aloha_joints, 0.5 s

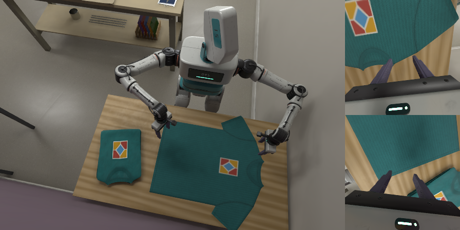R joints 107 47 -102 108 97 -81 -2, 468 -192 142, 12 6 -99, 88 -48 8, 75. L joints 83 74 -80 98 88 -93 -66, 438 429 90, 0 0 -100, -100 -1 0, 71. Torso joints 321. Base. Camera 858 -58 1384, -38 -7 -92, -19 98 0
[1.440, 1.284, -1.402, 1.708, 1.539, -1.618, -1.144, 0.55, 1.874, 0.820, -1.780, 1.883, 1.693, -1.413, -0.033, 0.59, 0.321, 0.000, 0.000, 0.000]

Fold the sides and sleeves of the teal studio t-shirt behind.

[1.372, 1.281, -1.424, 1.701, 1.508, -1.533, -1.147, 0.51, 1.769, 0.777, -1.816, 1.866, 1.644, -1.398, -0.338, 0.51, 0.321, 0.000, 0.000, 0.000]
